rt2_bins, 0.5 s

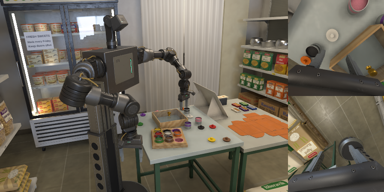R 400 -380 177, 0 0 -100, -93 -37 0, 80. L 339 552 95, 0 0 -100, -26 -96 0, 67. Camera 913 -1105 786, -48 82 -31, 87 49 -5

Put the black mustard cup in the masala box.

0 128 128 128 128 128 128 69 124 193 113 128 128 128 100
